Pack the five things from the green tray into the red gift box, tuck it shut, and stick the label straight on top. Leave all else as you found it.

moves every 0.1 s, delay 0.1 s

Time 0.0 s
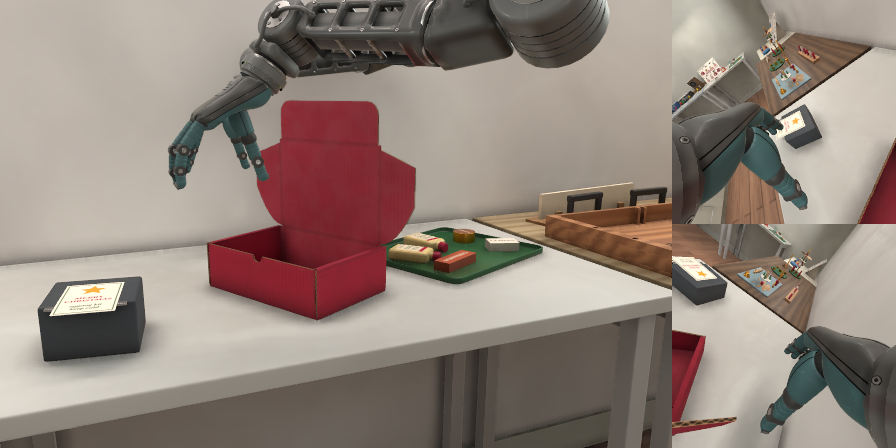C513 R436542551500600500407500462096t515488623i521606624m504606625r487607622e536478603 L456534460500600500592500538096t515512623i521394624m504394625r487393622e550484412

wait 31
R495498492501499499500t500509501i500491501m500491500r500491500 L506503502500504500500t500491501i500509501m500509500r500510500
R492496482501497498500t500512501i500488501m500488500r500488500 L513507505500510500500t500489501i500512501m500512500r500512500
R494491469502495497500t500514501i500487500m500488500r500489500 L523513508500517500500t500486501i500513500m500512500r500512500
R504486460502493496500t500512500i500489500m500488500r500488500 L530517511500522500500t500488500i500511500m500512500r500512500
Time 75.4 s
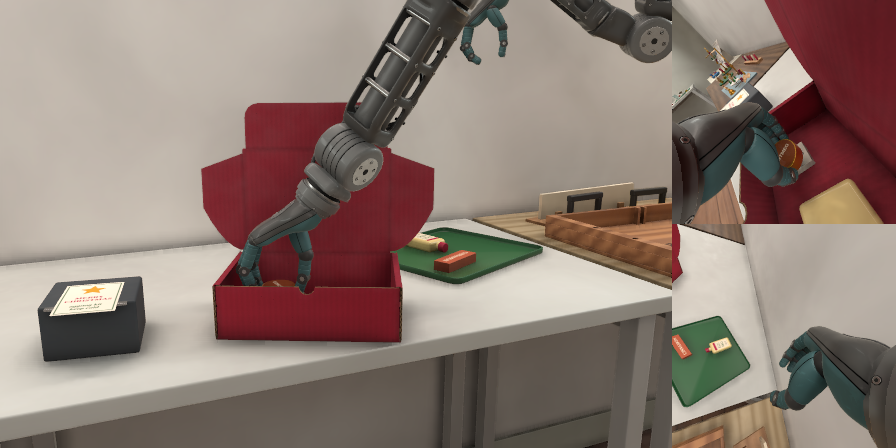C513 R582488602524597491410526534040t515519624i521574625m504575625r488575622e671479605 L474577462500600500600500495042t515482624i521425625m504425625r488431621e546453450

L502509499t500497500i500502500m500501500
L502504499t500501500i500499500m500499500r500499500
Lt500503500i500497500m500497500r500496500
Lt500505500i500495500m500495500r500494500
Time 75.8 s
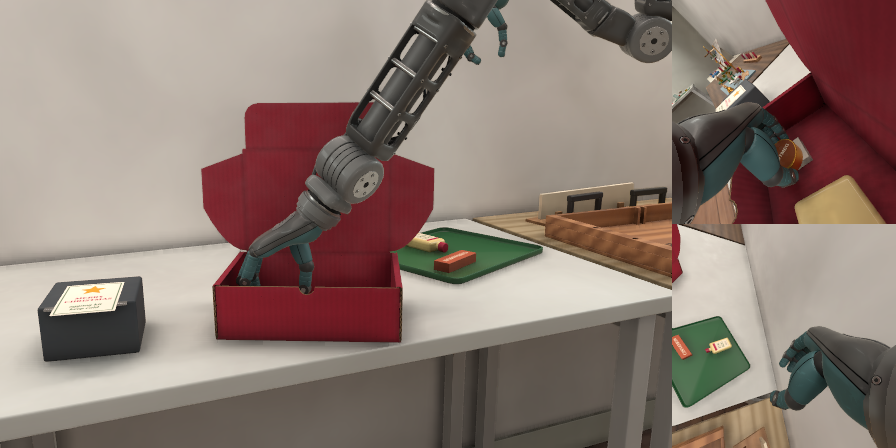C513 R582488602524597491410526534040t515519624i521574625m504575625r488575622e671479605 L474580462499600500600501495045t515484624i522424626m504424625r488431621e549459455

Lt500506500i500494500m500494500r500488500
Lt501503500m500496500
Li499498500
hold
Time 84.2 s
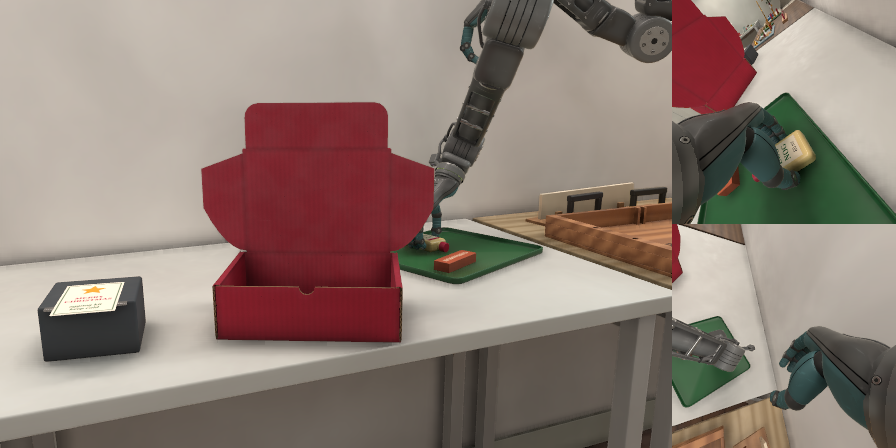C513 R582488602524597491410526534040t515519624i521574625m504575625r488575622e671479605 L542585564500600500578500563050t515487624i521423626m504422625r487423621e572475516

L500499500t501481497i500509499m500505499r501502500
L500493500r500503500
L500486500i500510498m500507499
L499478500e488502478
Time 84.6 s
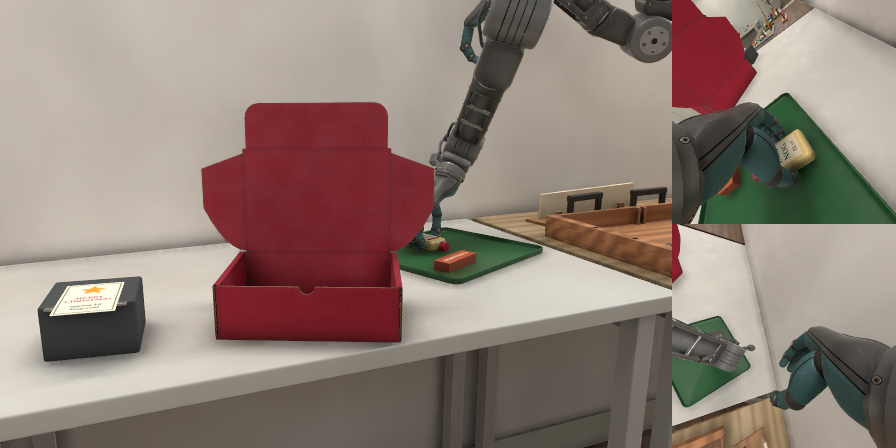C513 R582488602524597491410526534040t515519624i521574625m504575625r488575622e671479605 L543584565500600500578500563047t516484624i521423625m504423625r488423622e572475515

L500473500e486502477
L500476499t500482497i500510499r500503499
L500483499
L500491500
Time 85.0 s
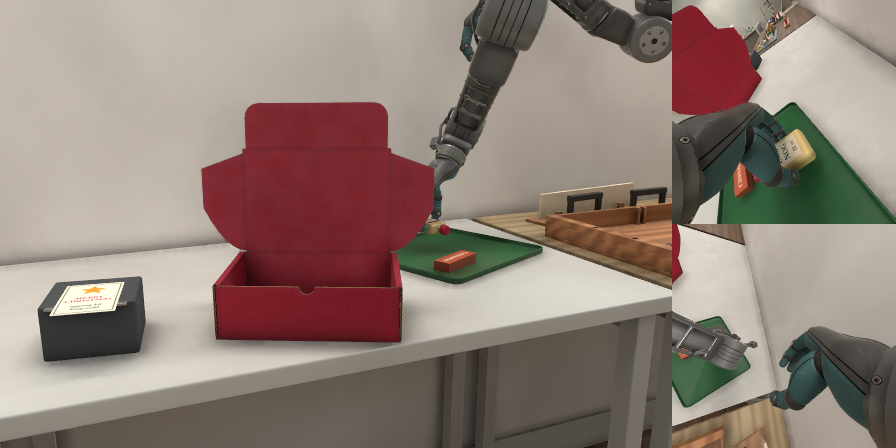C513 R582488602524597490410526534040t515519624i521574625m504575625r488575622e671479605 L542575564500600500578500563046t516485624i521423625m504424625r487424622e567476506

hold
hold
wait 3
L500500501
hold
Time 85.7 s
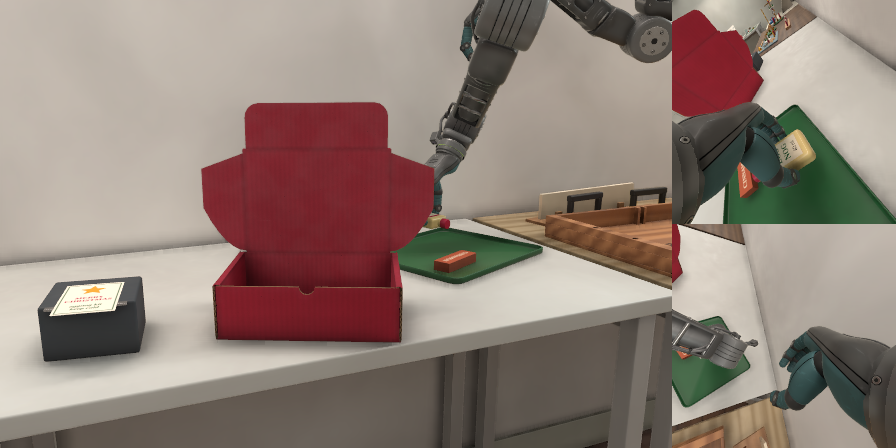C513 R582488602524597491410526534040t515519624i521574625m504575625r488575622e671479605 L542573564500600500578500563046t516485624i521423625m504424625r487424621e566476504

L500500501t499482497m501506499
hold
hold
L500491499
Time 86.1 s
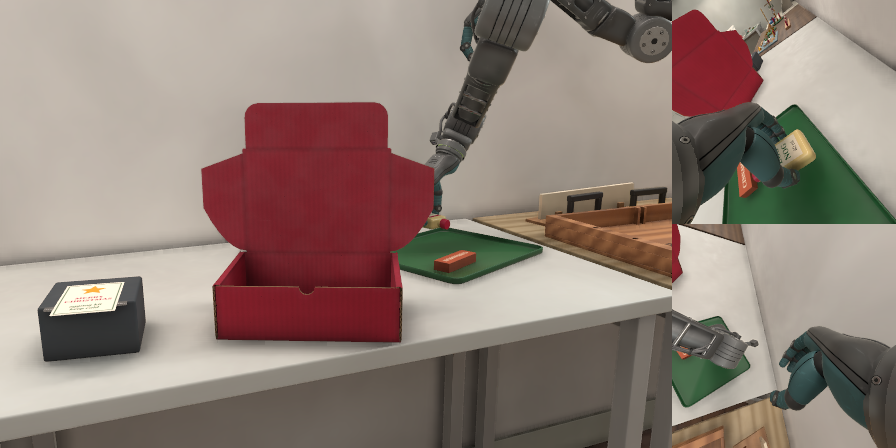C513 R582488602524597491410526534040t515519624i521574625m504575625r488575622e671479605 L542573565500600500578500563046t516485624i521423625m504424625r487424621e567476505

L500482495
L500475481500502500500
L502474466500505500500
L503475454500506500500
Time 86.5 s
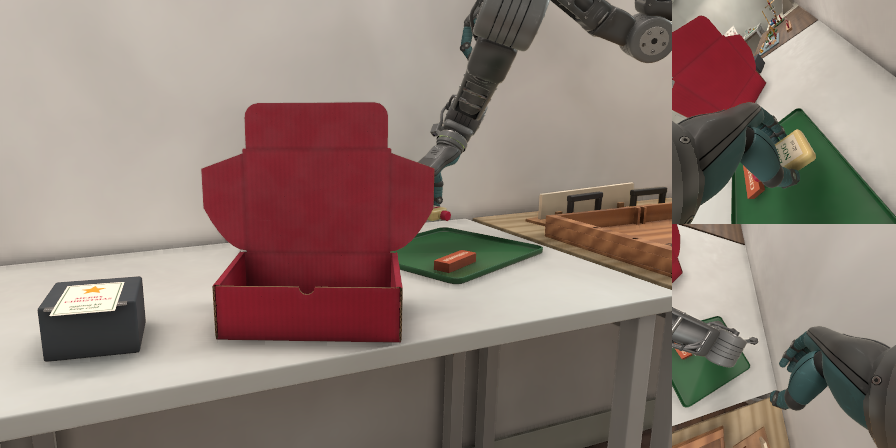C513 R582488602524597491410526534040t515519624i521574625m504575625r488575622e671479605 L542567562500600500578500562046t516485624i521424625m504424625r487424621e564476498

L504476451500507500500e484488442
L503477450500507500500e483483444
L503477450500507500500e485479446
L504478450500506500500e487476448
